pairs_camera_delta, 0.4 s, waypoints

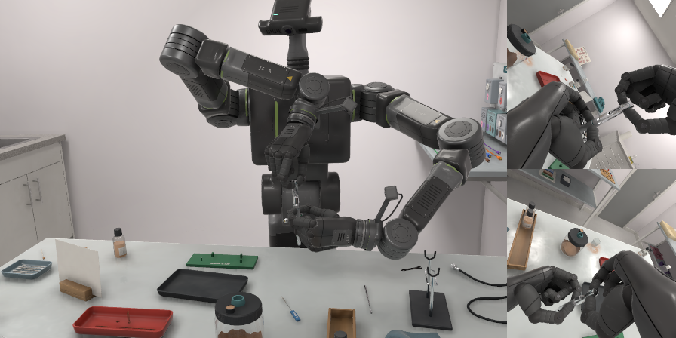R 83 43 970, 4 98 19, -62 17 -77, 1, tips 17 34 106, 19 56 108, 6 45 63, -10 43 56, -22 42 52. L 84 87 989, -71 -34 61, 69 -22 68, 0, tips 18 -36 106, 19 -55 108, 7 -45 62, -11 -43 55, -23 -42 51. Base. Camera 502, -4 -97 -24

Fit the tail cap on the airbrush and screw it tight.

R: position x=+2 y=+1 z=+0 rotation rx=+0.1 ry=-9.5 rz=-2.4 grip=+3 thumb thumb_x=+0 thumb_y=-2 thumb_z=+0 index index_x=+0 index_y=+2 index_z=+0 middle middle_x=+0 middle_y=+0 middle_z=+0 ring ring_x=+0 ring_y=+0 ring_z=+0 little little_x=+0 little_y=+0 little_z=+0 | L: position x=+1 y=-1 z=+0 rotation rx=-0.1 ry=+0.0 rz=+0.0 thumb thumb_x=+2 thumb_y=-19 thumb_z=-11 index index_x=+5 index_y=+20 index_z=-17 middle middle_x=+0 middle_y=+0 middle_z=-1 ring ring_x=+0 ring_y=+0 ring_z=+0 little little_x=+1 little_y=+0 little_z=-1 | base forward=+0 left=+0 turn_left=+0.0
